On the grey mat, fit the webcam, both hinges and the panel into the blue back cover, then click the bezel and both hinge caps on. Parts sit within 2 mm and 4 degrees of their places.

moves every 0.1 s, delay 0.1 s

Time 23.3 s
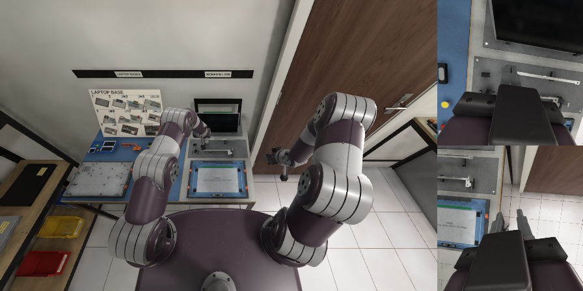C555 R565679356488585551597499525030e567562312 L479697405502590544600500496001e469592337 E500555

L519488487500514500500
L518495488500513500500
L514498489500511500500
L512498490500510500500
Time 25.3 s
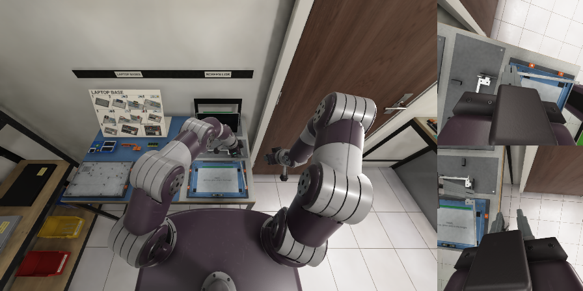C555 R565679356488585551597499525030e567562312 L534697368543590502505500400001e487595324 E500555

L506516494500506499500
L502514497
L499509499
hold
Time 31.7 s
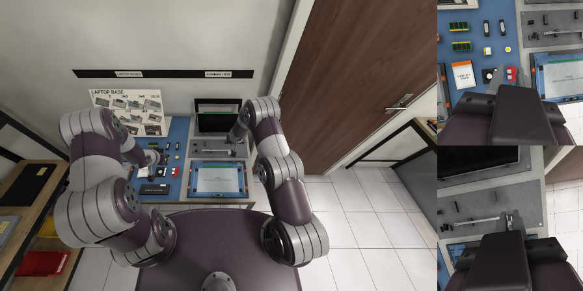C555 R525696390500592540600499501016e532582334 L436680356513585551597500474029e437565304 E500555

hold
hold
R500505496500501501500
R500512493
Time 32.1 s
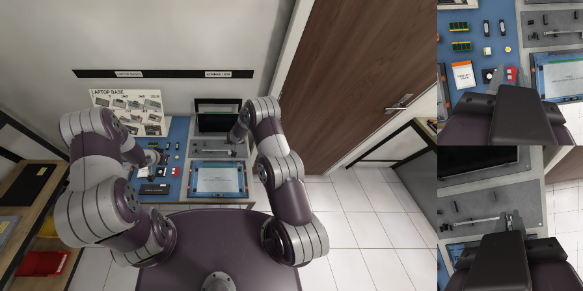C555 R525697389500592540600500500016e532582335 L436680356513585551597500474029e437565304 E500555

R500516493
R500517494
R501516498
R501514501
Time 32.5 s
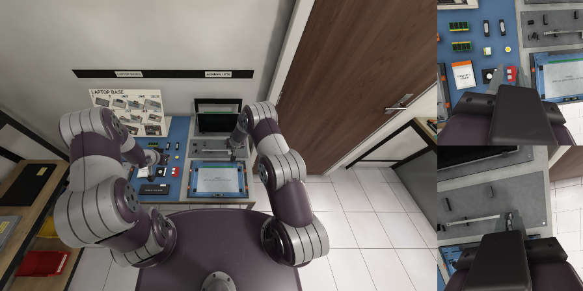C555 R525704388500592540600500500016e531588335 L436680356513585551597500474029e437565304 E500555

R501510502
R500506501
R500502500
hold
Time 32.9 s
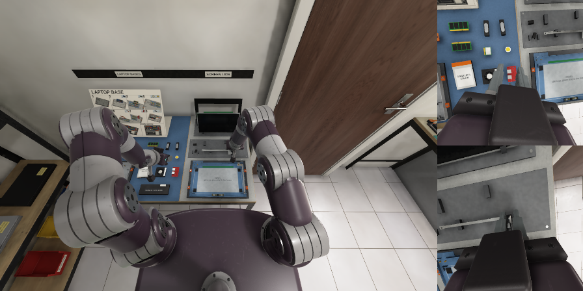C555 R525707388500592540600500500016e531592336 L436680356513585551597500474029e437565304 E500555

hold
R501499499500500500484
hold
hold
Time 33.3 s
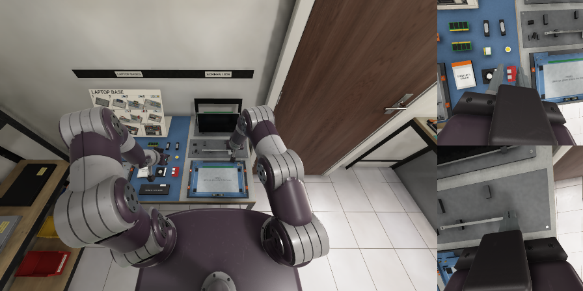C555 R525707389500592540600500500001e531592336 L436680356513585551597500474029e437565304 E500555

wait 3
R501492499
R500482499
R497474498500498500500
R492471496500494500500
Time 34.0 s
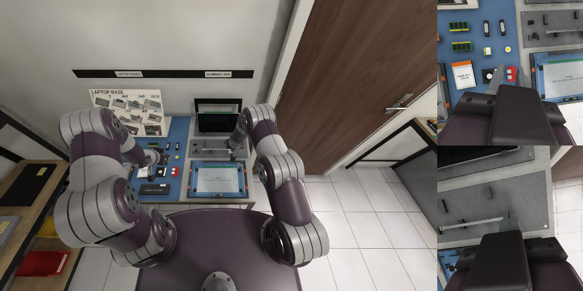C555 R524703389500592540600500500001e531586335 L436680356513585551597500474029e437565304 E500555

R484478493500487500500
R476488491500482500500
R475495491500481500500
R478497491500483500500
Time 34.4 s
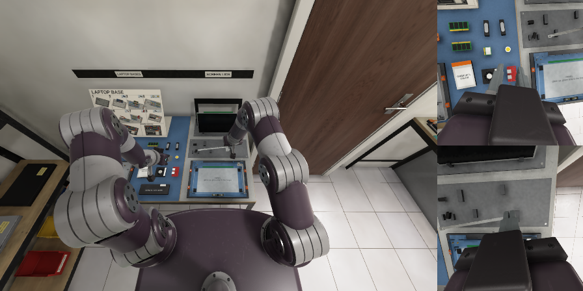C555 R516695386492592539598500520001e530582330 L436680356513585551597500474029e437565304 E500555

R479498490500484500500
R475498489500481500500
R469498488500476501500
R466498487500474501500
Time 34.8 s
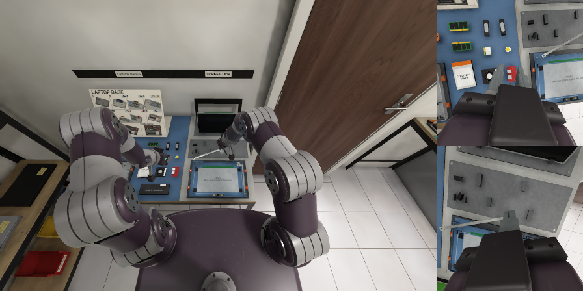C555 R506694383482592536589500546001e528586323 L436680356513585551597500474029e437565304 E500555

R465499486500473500500
R465499486500473500500
R465500485500473501500
R466500485500473501500
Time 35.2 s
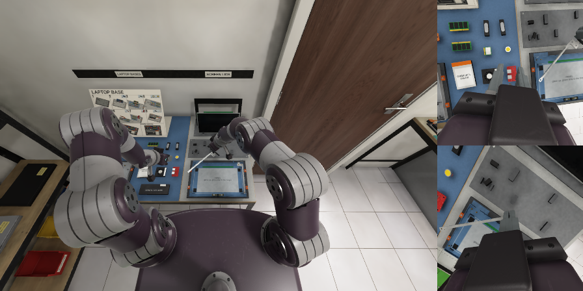C555 R491694377469592526563500577001e525590319 L436680356513585551597500474029e437565304 E500555

R466501485500473500500
R466501486500474500500
R467502486500474500500
R471503487500476501500
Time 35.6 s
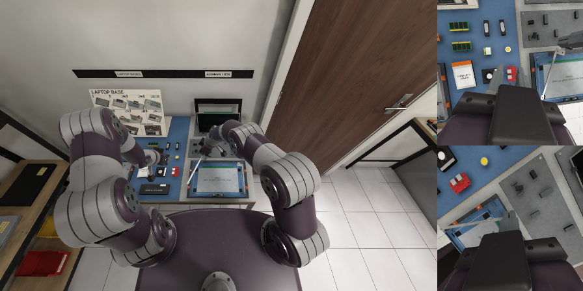C555 R476695372462592512529500596001e519595319 L436680356513585551597500474029e437565304 E500555

R476506488500480501500
R483512491500486501500
R490518495500492501500
R497517498500496500500
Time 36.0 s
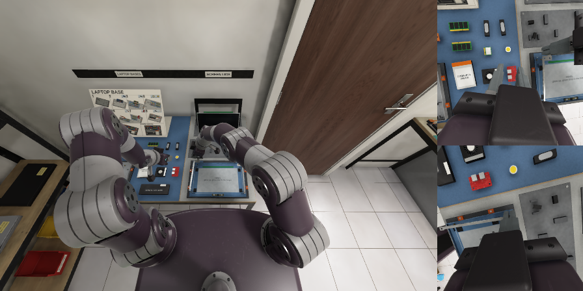C555 R466699367460592501503500600001e515603321 L436680356513585551597500474029e438565304 E500555

R500511498500499500500e502521495 Le500500502
R501504499
R501501499 L501499499
hold
